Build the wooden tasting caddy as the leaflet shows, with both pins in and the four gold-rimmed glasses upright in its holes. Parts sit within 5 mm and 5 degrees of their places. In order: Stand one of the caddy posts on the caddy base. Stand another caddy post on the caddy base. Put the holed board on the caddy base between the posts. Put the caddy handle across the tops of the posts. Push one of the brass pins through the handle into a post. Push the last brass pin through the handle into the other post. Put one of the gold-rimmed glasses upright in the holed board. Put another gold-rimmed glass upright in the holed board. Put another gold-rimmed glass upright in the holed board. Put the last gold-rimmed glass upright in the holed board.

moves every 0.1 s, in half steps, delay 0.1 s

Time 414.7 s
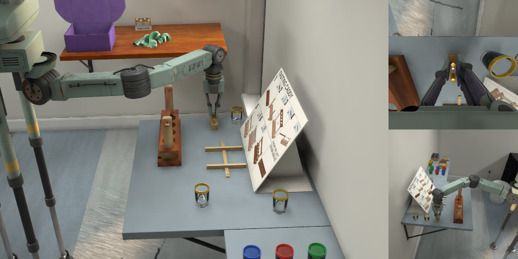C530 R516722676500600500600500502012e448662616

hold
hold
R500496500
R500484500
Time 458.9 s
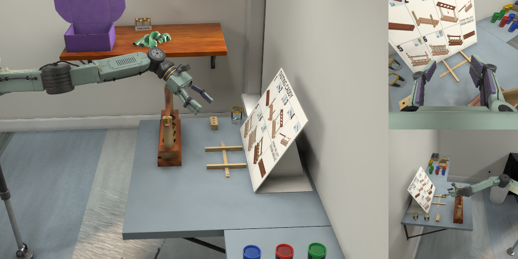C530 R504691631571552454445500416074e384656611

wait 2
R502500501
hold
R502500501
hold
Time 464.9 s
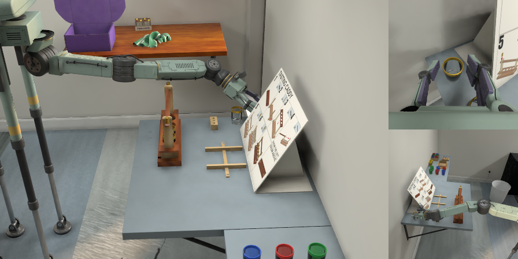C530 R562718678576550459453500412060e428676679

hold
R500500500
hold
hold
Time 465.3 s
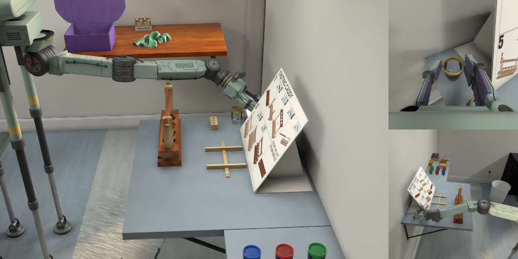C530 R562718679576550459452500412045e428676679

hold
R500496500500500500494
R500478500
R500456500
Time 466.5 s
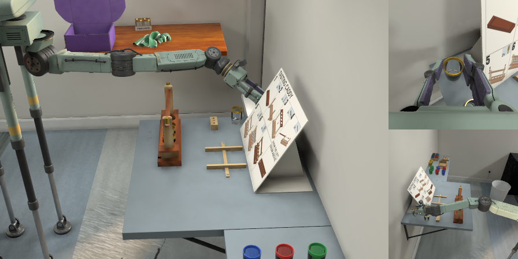C530 R561704679577549460454501411045e427668676

R445442486501484488500
R434430491502480487500
R428426489501480486500e430448393
R433428490502480487500
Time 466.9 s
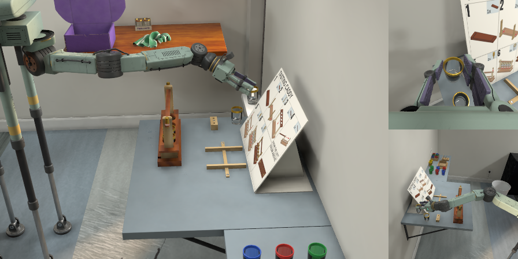C530 R548691677586541470465505406045e415659653

R446440492501484488500
R459456494502488491500
R477476498
hold
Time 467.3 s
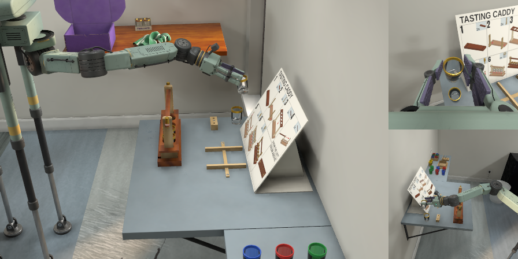C530 R539682675591536478474508404045e406655643

hold
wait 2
B499499500
B492494500
B479486500
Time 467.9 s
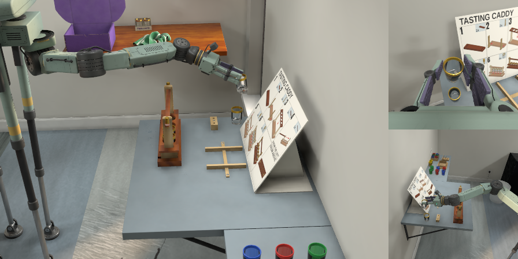C530 R539682675591536478474507404045e405655642

B466477500
B459472499
R498496499500498500500 B460472499
B469478500
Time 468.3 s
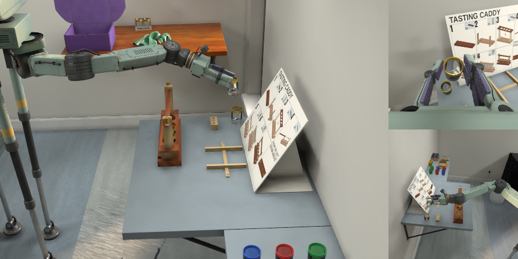C530 R525682665590536478473508404045e390655631

B483488500
hold
hold
hold
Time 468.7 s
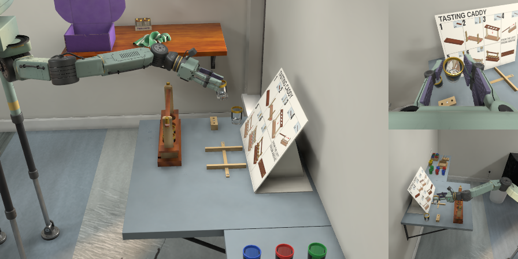C530 R519682660591536479474507404045e386655628

hold
hold
hold
hold
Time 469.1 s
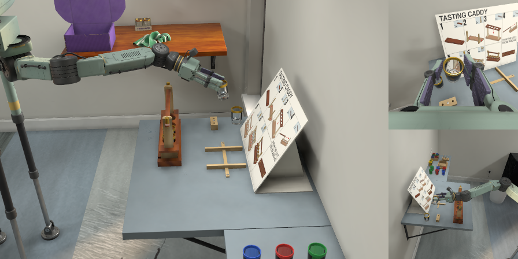C530 R520682661591537478474507404045e386655628

R480480497501496496500
R455460496502490494500
R426446492504482488500
R406446492504478485500e404488425
R394456491506474482500e389504422
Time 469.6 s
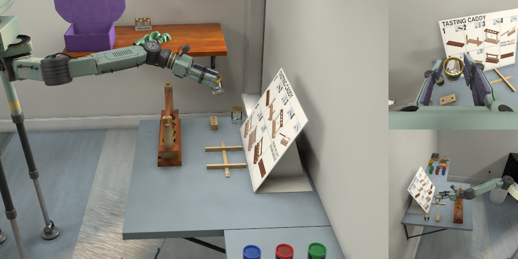C530 R509674660594531487483510402045e372652617

R392466494509472482500e381522426
R388478493509470482500e374542431
R385484494509470482500e373566440
R382486494512470481500e374598451
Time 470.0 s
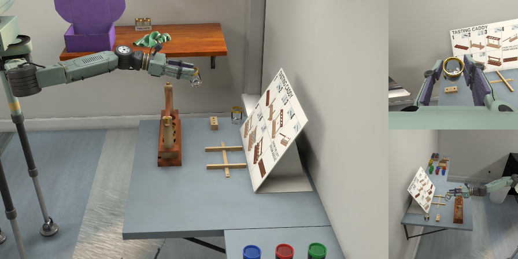C530 R486668658598520507503516401045e347660603

R383488493513468480500e372608464
R383492493514468481500e366592479
R387504491513468482500e368564493
R398526489513470482500e376540502
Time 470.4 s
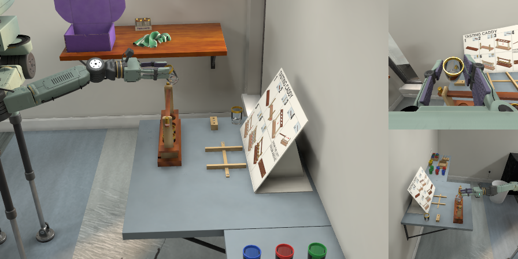C530 R462667657596506528526523406045e321678598

R421552486514474485500
R458582486510482490500
R488602486506488495500
R508608489
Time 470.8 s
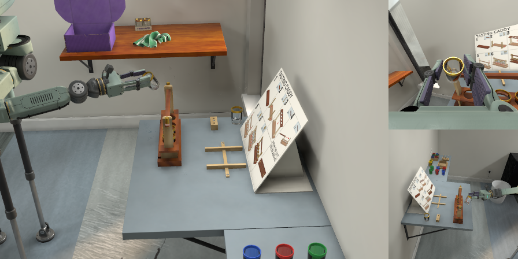C530 R449679654590494543543526413045e308685600

R516600489
R516578492500498500500
R512558494e517510500
R507532498
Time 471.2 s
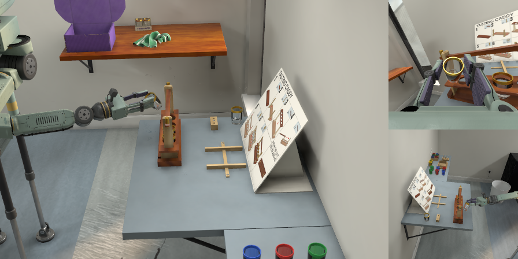C530 R452697652589493545545527415045e311692601

R502516497
hold
hold
R500500500
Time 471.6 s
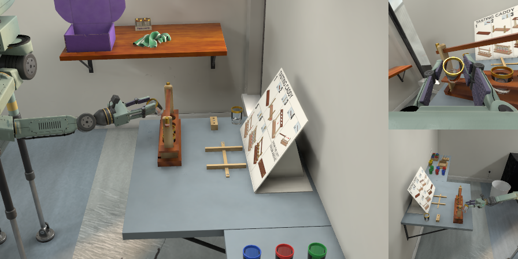C530 R452701652589494545545527415045e311692601

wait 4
R502498501
hold
hold
hold
R513502500497500500500
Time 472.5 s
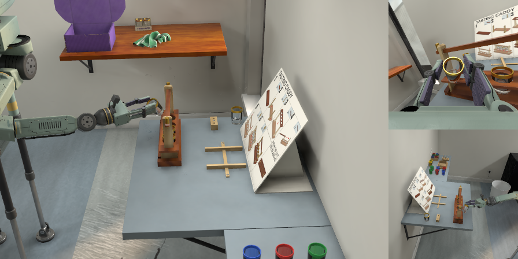C530 R453700652589494545545527415045e312692601

R526504502494502501500
R538504503490502503500
R540504503488502506500
R540502503483502510500
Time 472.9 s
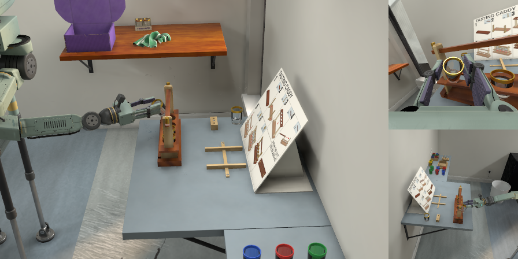C530 R459701652590498544544522413045e318690600

R534504505479502512500
R521504508476502515500
R512504511472502517500
R509504514470502520500
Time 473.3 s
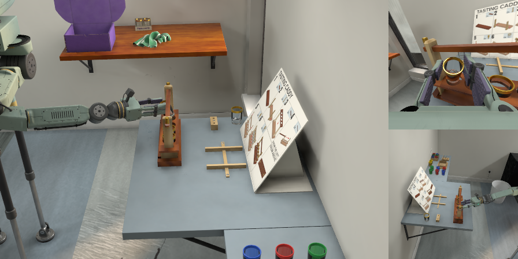C530 R465702654589515542541512409045e325678598

R508508516470502520500
R511514518473502520500
R514520515477502520500
R515522514483500520500
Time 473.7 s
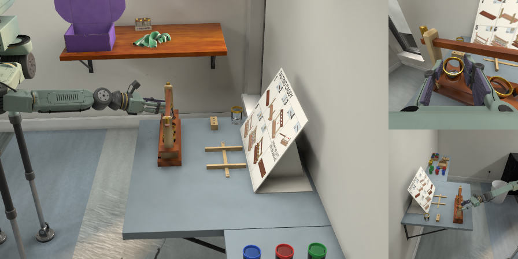C530 R467705657586535536539500408045e333662599

R512522507488500516500e540424520
R508520503493500512500e531446518
R504518501496500509500e524462515
R503516500497500508500e517476510
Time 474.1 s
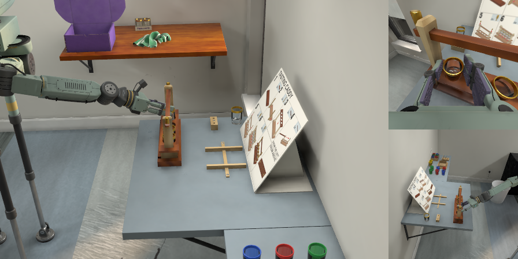C530 R469709658582545534539498408045e341650603

R503514500498500506500e514482508
R501512498499500504500e514486508
R500510500499500504500e510486507
Re506490505
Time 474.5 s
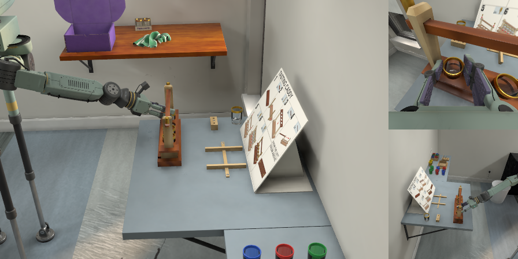C530 R469712658581549533539499408045e343647605

R500502500
hold
R500502500502500501500
hold
